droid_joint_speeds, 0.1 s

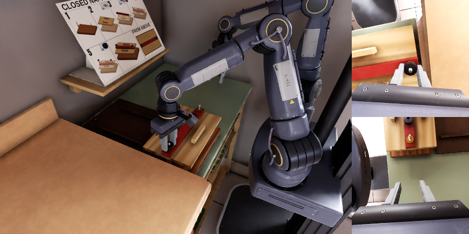R joints -66 26 -67 103 26 68 -98, 412 -104 186, 1 34 -94, 100 -2 1, 44. L joints -51 47 -89 101 -147 -67 -60, 430 300 128, 0 0 -100, 28 96 0, 30. Torso joints 438. Base. Camera 161 797 680, 35 -71 -61, -89 -45 1

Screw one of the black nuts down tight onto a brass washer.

[0.00, 0.00, 0.00, 0.00, 0.00, 0.00, 0.00, 0.60, 0.00, -0.03, 0.00, 0.02, 0.02, 0.02, -0.02, 0.55, 0.000, 0.000, 0.000, 0.00]
